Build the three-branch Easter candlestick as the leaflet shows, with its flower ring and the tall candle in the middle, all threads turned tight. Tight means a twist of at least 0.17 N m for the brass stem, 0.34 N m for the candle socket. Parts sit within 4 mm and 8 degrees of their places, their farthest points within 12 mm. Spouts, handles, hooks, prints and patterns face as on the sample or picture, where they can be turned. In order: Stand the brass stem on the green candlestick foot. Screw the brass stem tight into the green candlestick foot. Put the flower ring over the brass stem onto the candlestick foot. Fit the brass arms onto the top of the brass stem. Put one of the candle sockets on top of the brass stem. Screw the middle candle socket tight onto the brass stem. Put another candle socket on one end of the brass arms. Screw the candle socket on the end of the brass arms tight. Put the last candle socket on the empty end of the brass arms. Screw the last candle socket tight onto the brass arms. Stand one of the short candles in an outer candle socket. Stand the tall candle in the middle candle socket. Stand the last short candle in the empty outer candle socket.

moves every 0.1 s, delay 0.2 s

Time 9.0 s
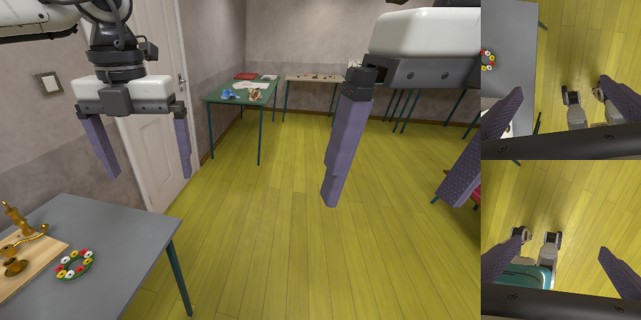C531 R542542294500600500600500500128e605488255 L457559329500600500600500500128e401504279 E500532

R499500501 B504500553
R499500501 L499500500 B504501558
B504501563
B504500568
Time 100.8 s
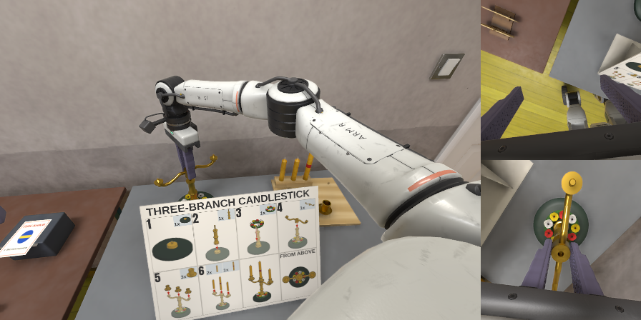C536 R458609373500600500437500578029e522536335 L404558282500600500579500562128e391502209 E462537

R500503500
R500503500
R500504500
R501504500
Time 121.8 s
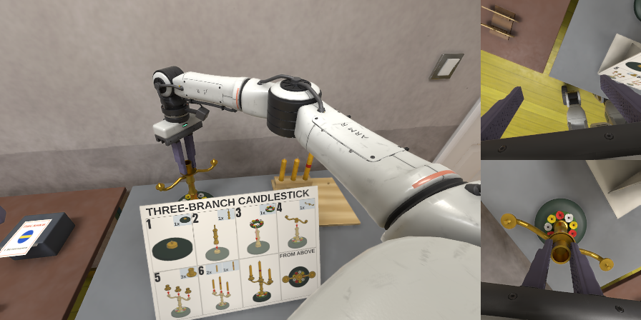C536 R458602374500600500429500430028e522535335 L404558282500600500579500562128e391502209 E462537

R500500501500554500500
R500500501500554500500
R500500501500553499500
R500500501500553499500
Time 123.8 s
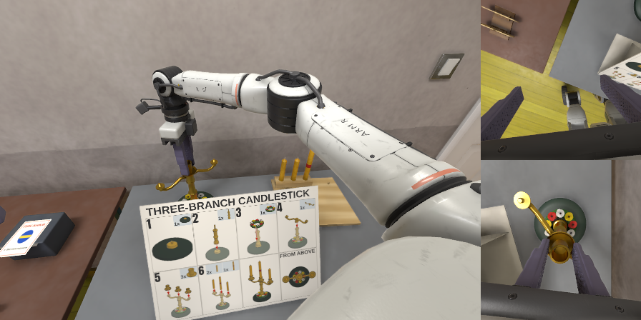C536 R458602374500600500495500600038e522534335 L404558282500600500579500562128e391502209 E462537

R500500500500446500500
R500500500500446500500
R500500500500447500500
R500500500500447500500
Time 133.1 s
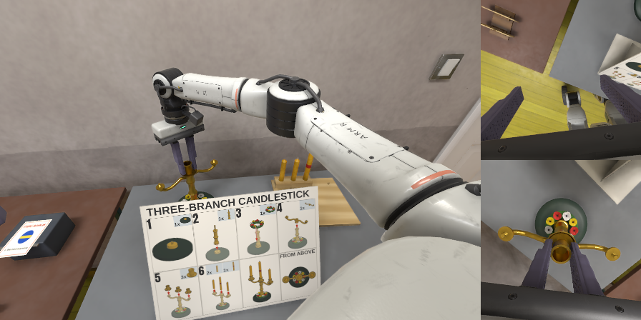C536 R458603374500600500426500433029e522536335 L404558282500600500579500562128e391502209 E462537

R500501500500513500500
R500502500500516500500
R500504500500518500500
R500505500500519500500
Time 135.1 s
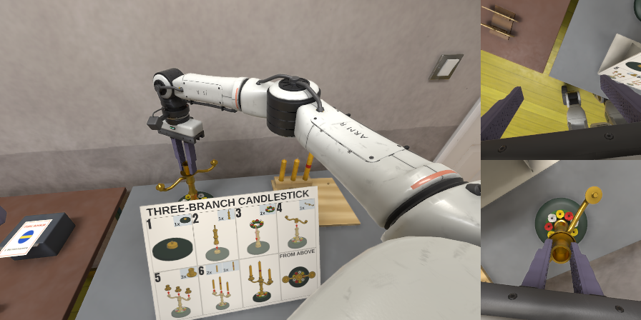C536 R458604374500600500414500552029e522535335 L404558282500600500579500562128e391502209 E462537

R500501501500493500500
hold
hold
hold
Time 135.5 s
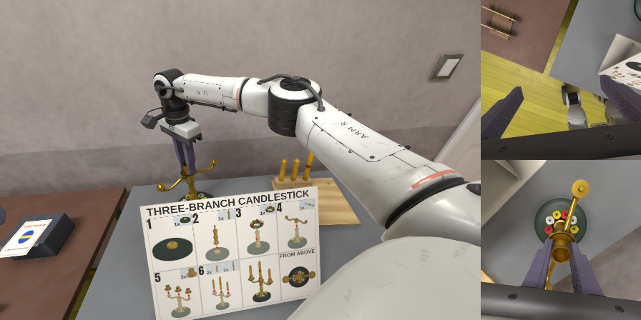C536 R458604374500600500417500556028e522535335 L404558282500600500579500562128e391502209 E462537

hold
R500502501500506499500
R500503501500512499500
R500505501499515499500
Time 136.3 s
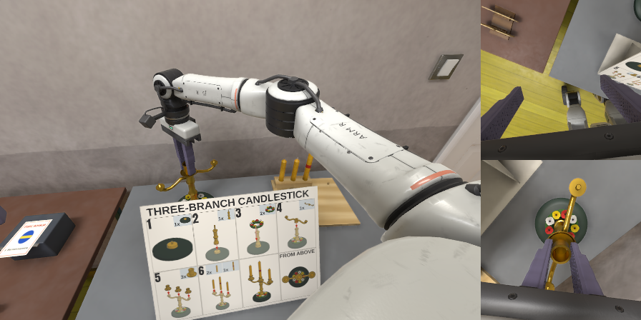C536 R458604374501600500430500571028e521536335 L404558282500600500579500562128e391502209 E462537

hold
R499506501500503500518
R499503501
R499500500
hold
R500499500
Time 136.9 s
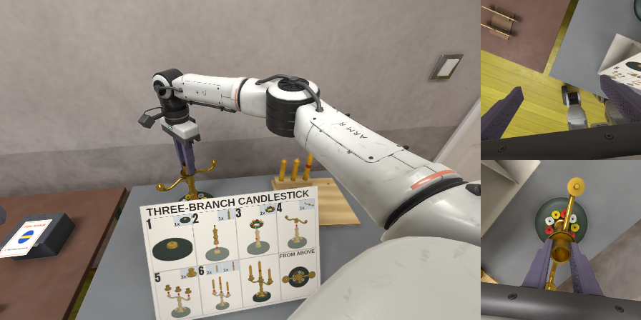C536 R458604374501600500431500572043e521535335 L404558282500600500579500562128e391502209 E462537

hold
hold
hold
hold
hold
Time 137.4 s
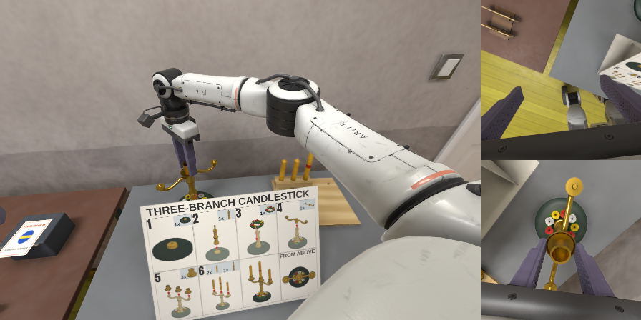C536 R458603374501600500432500573046e522535335 L404558282500600500579500562128e391502209 E462537

R500490500500496500500
R501479500500492500500
R509470499499484500500
R520469498499475500500
R537481496500466500500
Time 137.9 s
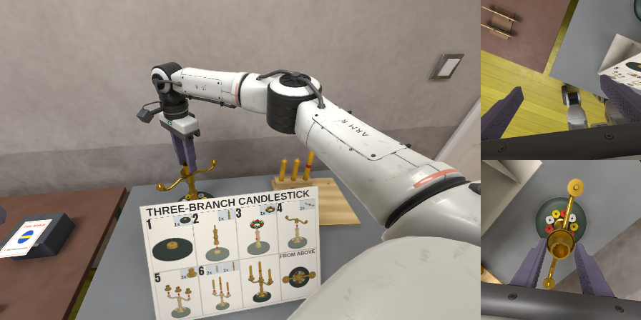C536 R458597374500600500426500567046e523531335 L404558282500600500579500562128e391502209 E462537

R552496494500460500500
R558506493499456500500
R558512493499455500500
R557517492499455500500
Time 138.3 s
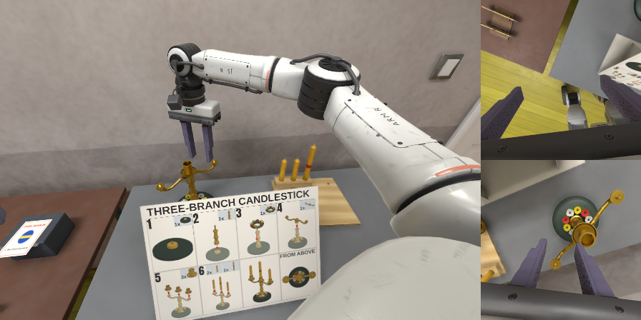C536 R476591372500600501402500518046e547530339 L404558282500600500579500562128e391502209 E462537

R557520492499455499500
R555522493499455499500
R553524494499455499500
R552527494499454499500e544508483
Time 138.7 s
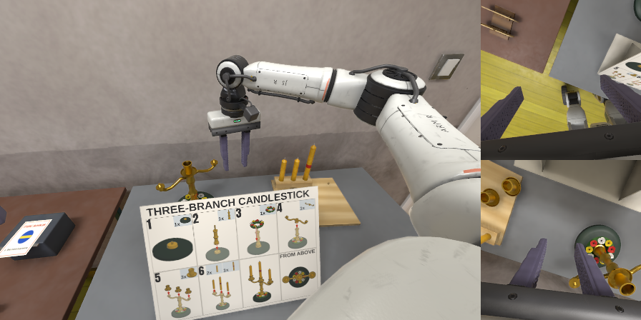C536 R501598368500600501413500451046e573535337 L404558282500600500579500562128e391502209 E462537

R551530493499454500500
R548533494499455500500
R544536495499455499500
R536538496499458499500
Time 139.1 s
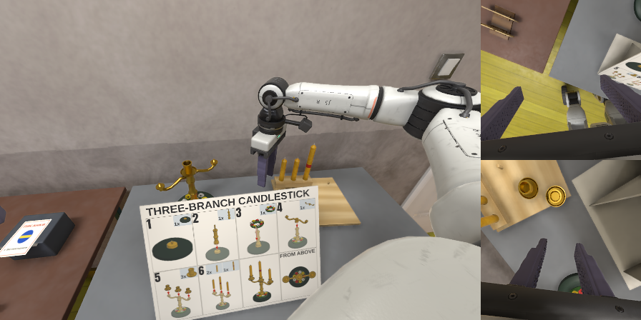C536 R524610366500600500464500407046e592539328 L404558282500600500579500562128e391502209 E462537

R527538496500463500500
R516532498500471500500
R507522499500481500500
R501512500500490500500
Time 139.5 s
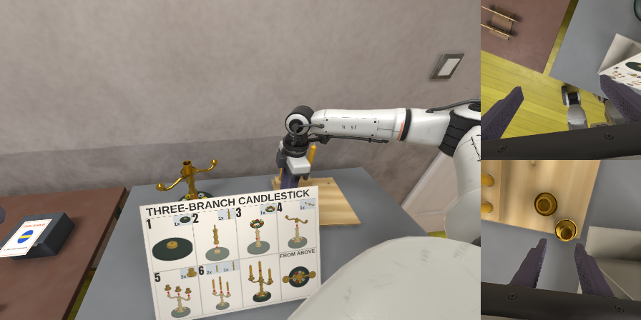C536 R539627364500600500523500403046e599543323 L404558282500600500579500562128e391502209 E462537

hold
R500500500
hold
R500500500
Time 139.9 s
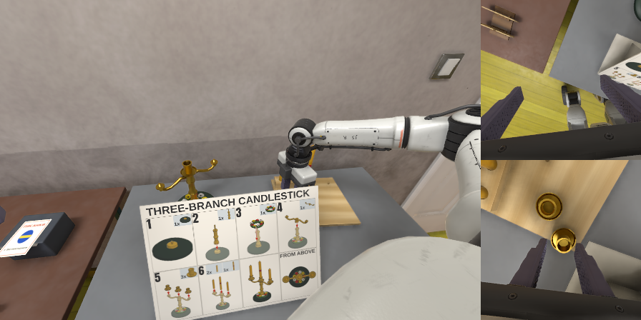C536 R540632364500600500536500407046e599543323 L404558282500600500579500562128e391502209 E462537

R499505497
R498511494
R499519496
R500525499
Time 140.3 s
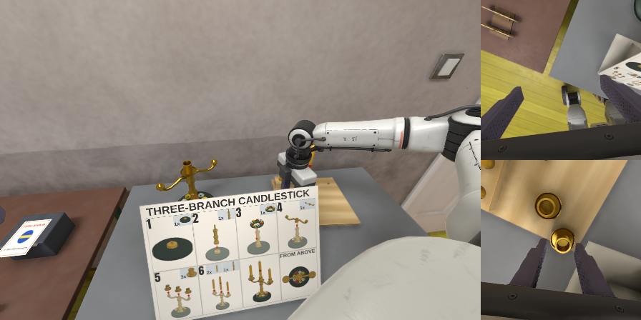C536 R539634362500600500536500407046e599544323 L404558282500600500579500562128e391502209 E462537

R500523500
R500516499
R500507500
R500502500
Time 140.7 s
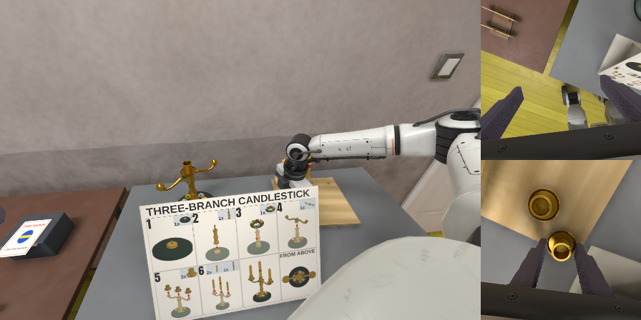C536 R539643362500600500536500407046e597546325 L404558282500600500579500562128e391502209 E462537

hold
R500500500500500500460
R500500500500500500460
R500500500500500500460
hold
R500500500500500500460
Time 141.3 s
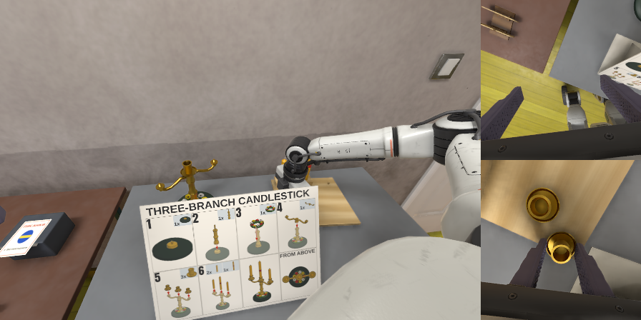C536 R539644362500600500536500407040e596546325 L404558282500600500579500562128e391502209 E462537

hold
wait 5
R500490500
R499478500
R493467500500496500500e503491499
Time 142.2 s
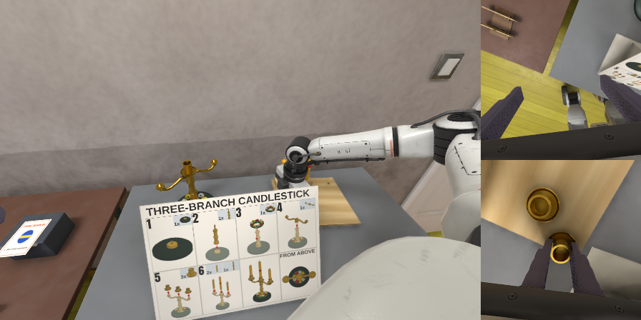C536 R539643362500600500536500407029e597545324 L404558282500600500579500562128e391502209 E462537

R485459500499491500500
R474456500499483500500
R464457499500474500500
R457461498500469500500
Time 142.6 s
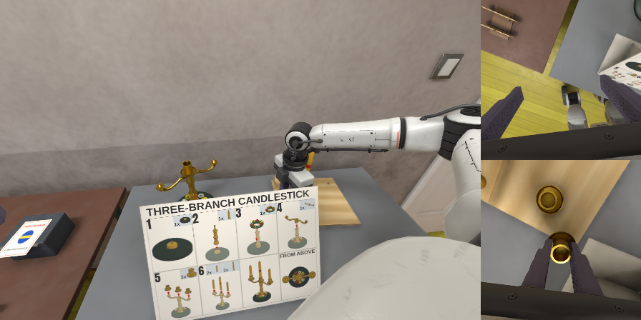C536 R535628362500600500545500411029e596542325 L404558282500600500579500562128e391502209 E462537

R453464498500467500500
R451468499500466500500e462487519
R450470499500466500500
R449472498500465500500
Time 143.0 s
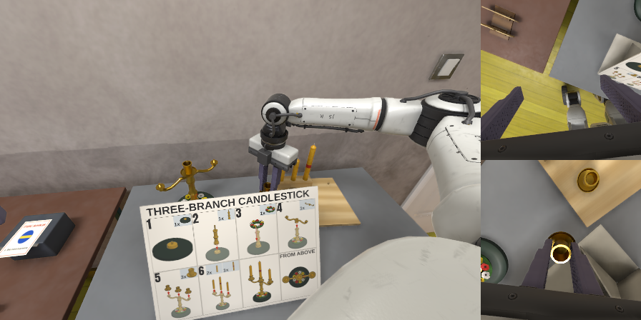C536 R515611361500600500581500442029e582538334 L404558282500600500579500562128e391502209 E462537

R448474498500465500500
R447476499500466501500
R446478498500467501500
R445481498500471501500
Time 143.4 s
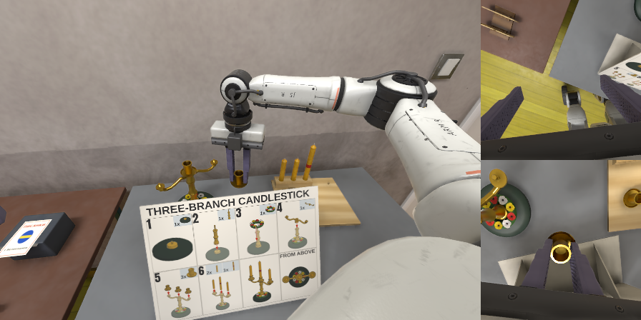C536 R492599361501600500600499491029e561533339 L404558282500600500579500562128e391502209 E462537

R445483498500476501500
R449487498501485500500
R454491499501493500500
R465495499
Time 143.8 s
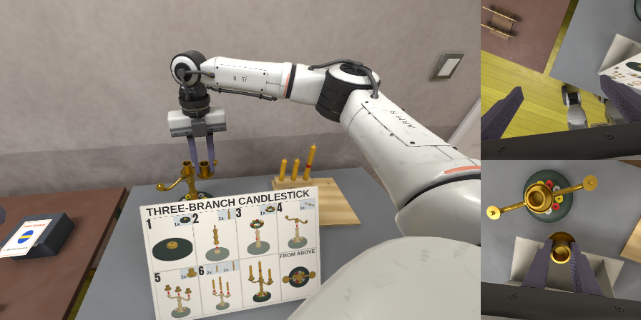C536 R468591359501600499595500532029e537530338 L404558282500600500579500562128e391502209 E462537

R477497499
R489499500
hold
R500500501
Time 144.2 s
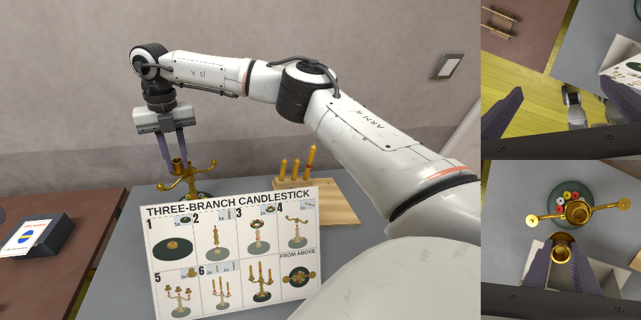C536 R455589359501600499594499535029e525529335 L404558282500600500579500562128e391502209 E462537

hold
hold
R493501500500497500500
R485502500500494500500
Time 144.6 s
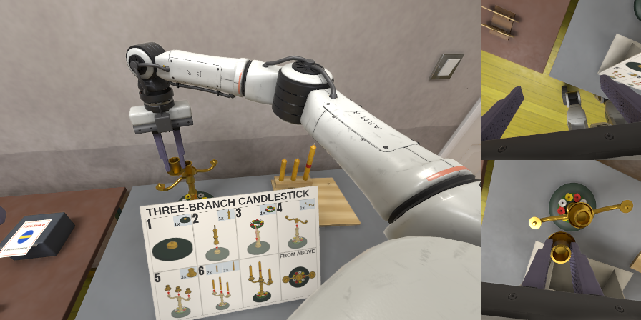C536 R454589359501600500594500535029e525529335 L404558282500600500579500562128e391502209 E462537

R478505499500485500500
R474508499501475501500
R475511500501468501500
R479514500500467500500
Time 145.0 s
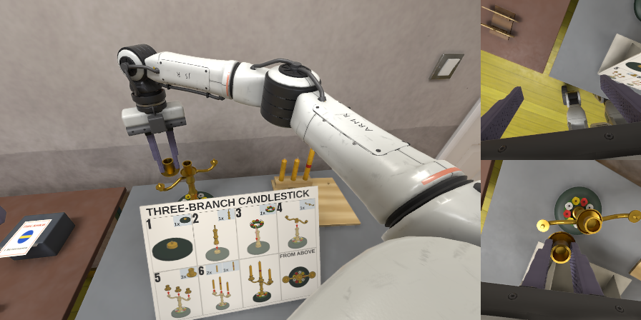C536 R447591359501600499586500551029e515531331 L404558282500600500579500562128e391502209 E462537

R487515500500478500500
R494513500
R498509500
R499505500
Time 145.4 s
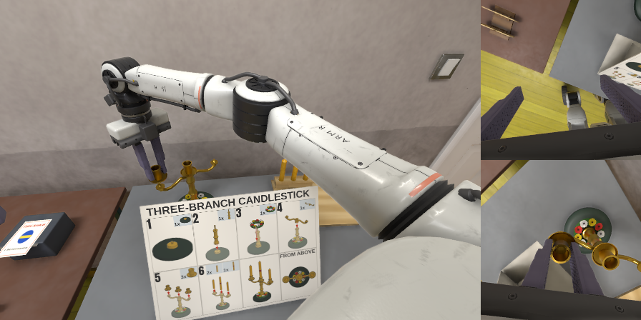C536 R439597359500600499561500579029e507534327 L404558282500600500579500562128e391502209 E462537

R500503500500499500500
R500503500
R500503500
R500503500
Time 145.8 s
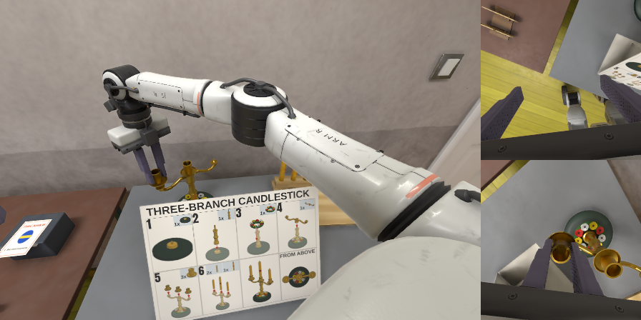C536 R439599359500600500560500580029e507535327 L404558282500600500579500562128e391502209 E462537

R500504500
R500504500
R500504500
R500504500
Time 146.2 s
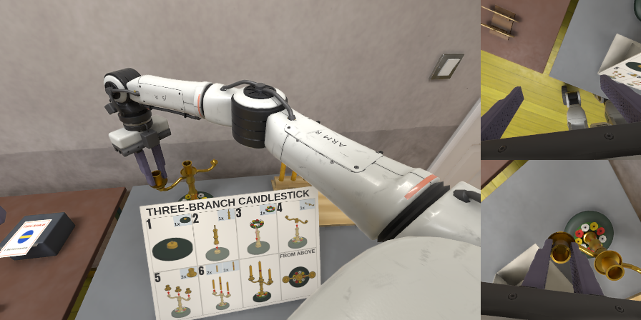C536 R439601359500600500560500580029e507536327 L404558282500600500579500562128e391502209 E462537

hold
hold
R500502501500522500500
R500502501500544500500
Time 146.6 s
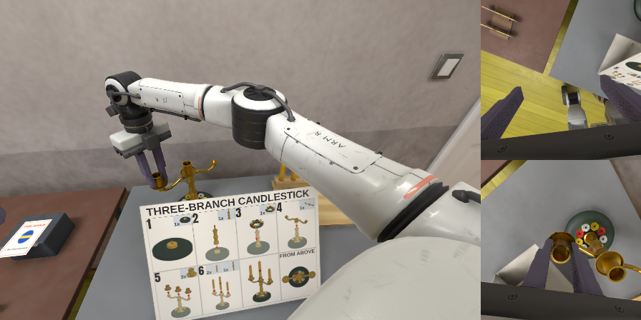C536 R439602359500600500560500580029e507537327 L404558282500600500579500562128e391502209 E462537

R500502501501551500500
R500502501501551500500
R500502501500551500500
R500503501500551500500
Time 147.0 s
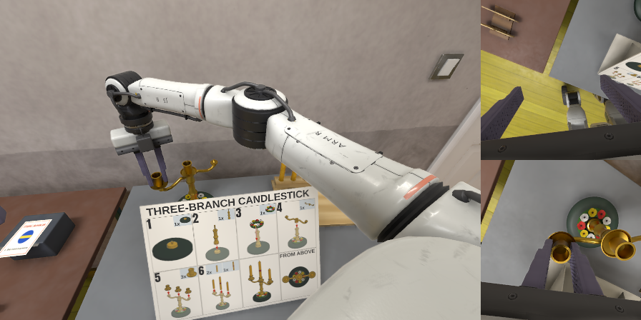C536 R439602359500600500595500531029e507537327 L404558282500600500579500562128e391502209 E462537

R501503501500551500500
R501503501500552500500
R500503501500552499500e499498498
R500503501500551499500
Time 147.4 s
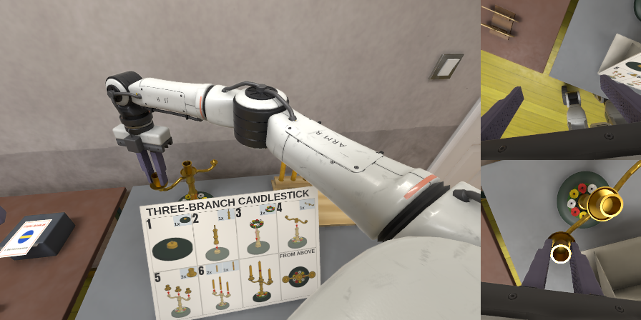C536 R439602359500600500590500456029e507536328 L404558282500600500579500562128e391502209 E462537

R501503500500551500500
R501503500500552500500
R500503500500552500500
R500503500500551500500
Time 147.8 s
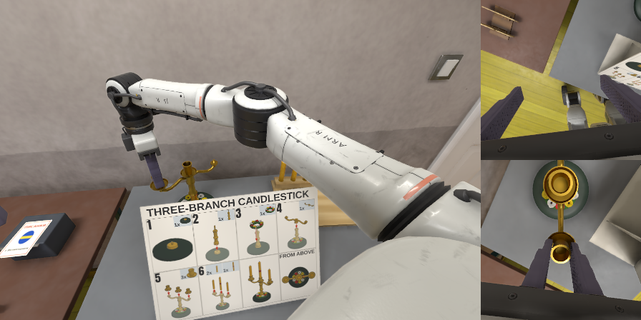C536 R439602359500600500533500406029e508536328 L404559282500600500579500562128e391503209 E462537

R500503500500551500500
R500503500500552500500
R500503500500552500500
R500503500500551499500
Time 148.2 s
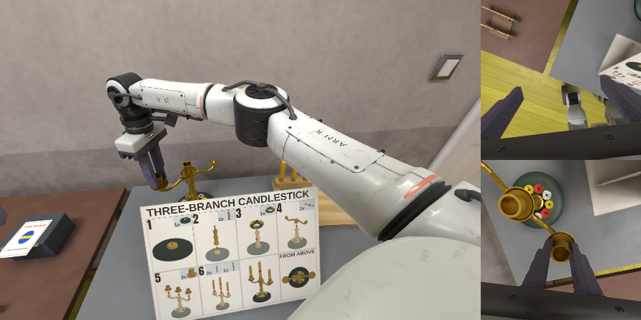C536 R439603359500600500457500410029e508536328 L404559282500600500579500562128e391503209 E462537

R500503500500551499500
R500503500500551500500
R500503500500551500500
R500503500500552499500
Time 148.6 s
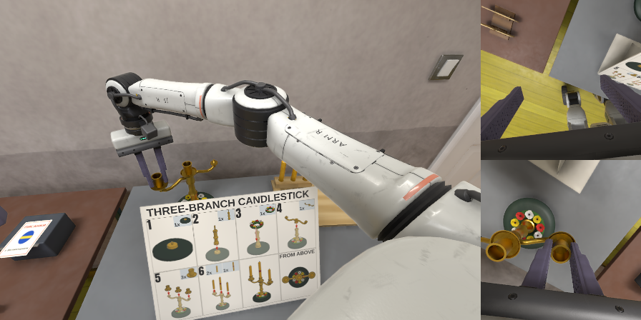C536 R439603359500600500406500465029e507536328 L404558282500600500579500562128e391503209 E462537

R500502500500552499500
R500502500500551500500e498495499
R500502500500551500500
R500502500500551499500
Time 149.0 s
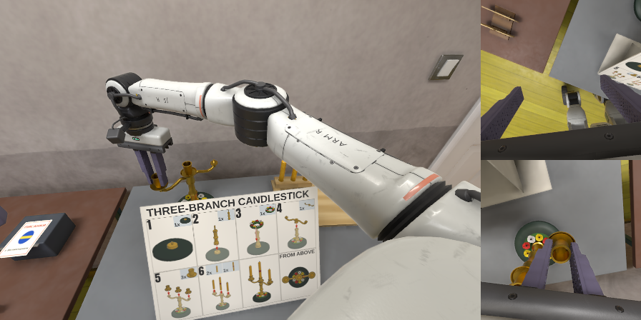C536 R439602359500600500409500541029e507534327 L404558282500600500579500562128e391503209 E462537

R500501501500551499500
R500501501500552500510
R500501501500552500500
R500501501500548499500
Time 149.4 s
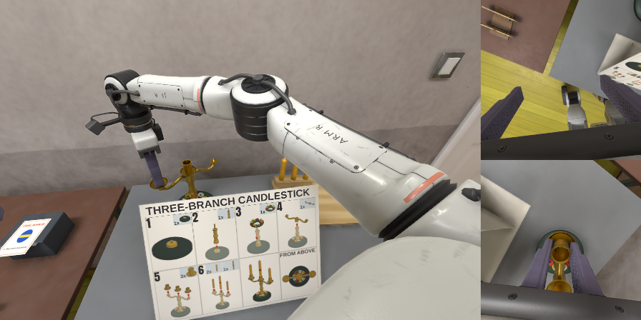C536 R439601359500600500464500593029e507532327 L404557282500600500579500562128e391502209 E462537

R500501501500529499500
R500501501500510500500
hold
hold
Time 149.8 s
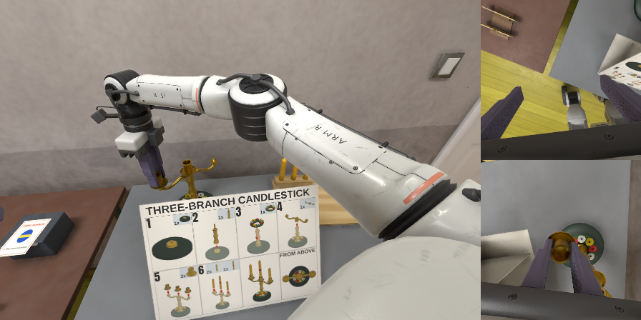C536 R439601359500600500518500598029e507532327 L404557282500600500579500562128e391502209 E462537

R500500499
hold
hold
hold
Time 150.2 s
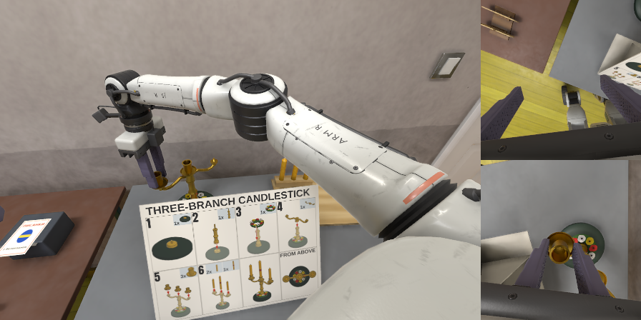C536 R439601359500600500518500598039e507532326 L404557282500600500579500562128e391502209 E462537

hold
R500500500500478500500
R500500500500455500500
R500500500500447500500
R500500500499447500500
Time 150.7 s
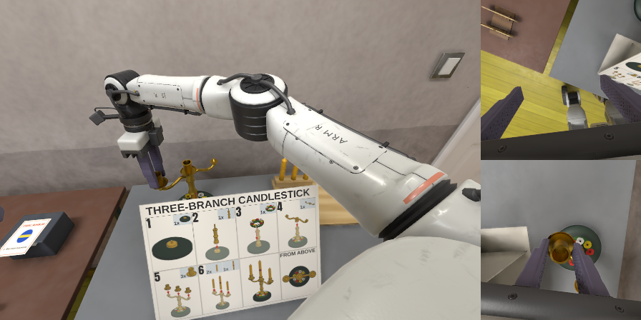C536 R439601359500600500485500599039e507532327 L404557282500600500579500562128e391502209 E462537

R500501500499447500500
R500501500500447500500
R500500500500446501500
R500499500500446501500
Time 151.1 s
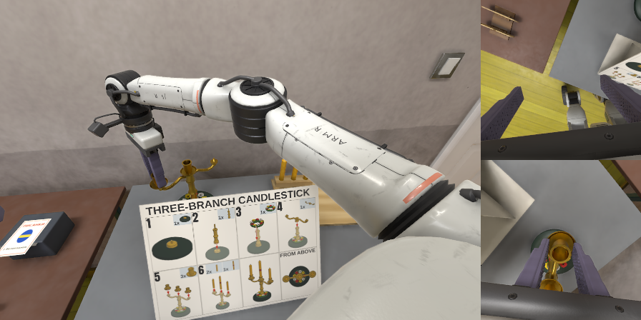C536 R439602359501600500418501557039e507533326 L404557282500600500579500562128e391502209 E462537

R500500500500447500500
R500500500500447500500
R500500500500447500500
R500500500500447500500
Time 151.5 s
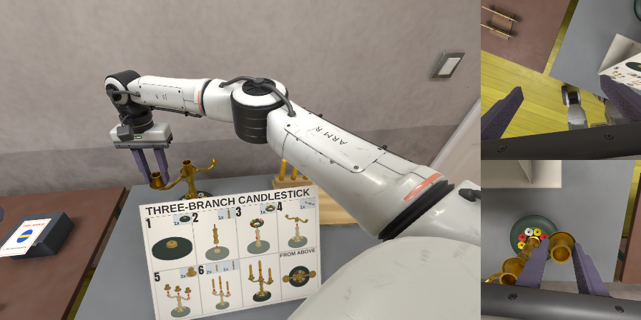C536 R439601359500600500402500479039e507534327 L404557282500600500579500562128e391502209 E462537

R500500500500447500500
R500500500500447500500
R500501500499447500500
R500501500499446500500
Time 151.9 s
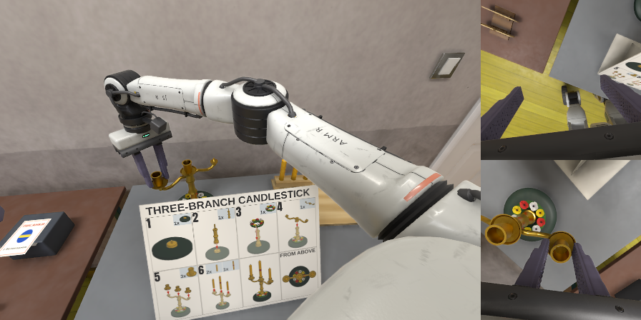C536 R439601359500600500448500415039e507534327 L404557282500600500579500562128e391502209 E462537

R500500500500446500500
R500499500500447500500
R500500501500447500500
R500500500499447500500
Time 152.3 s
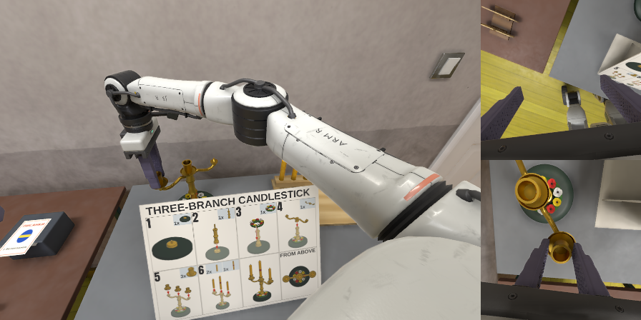C536 R439601359501600500527500404039e507535327 L404557282500600500579500562128e391502209 E462537

R500500500499447500500
R500500500500447500500
R500500500500447500500
R500500500500447500500
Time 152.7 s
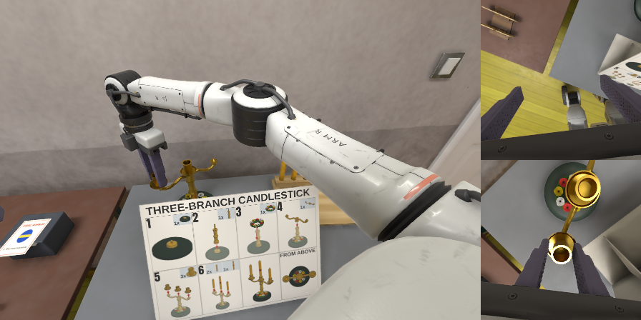C536 R439602359500600500588500453039e507535327 L404557282500600500579500562128e391502209 E462537

R500500500499446500500
R500500500499446500500
R500500500500447500500
R500500500500450500461
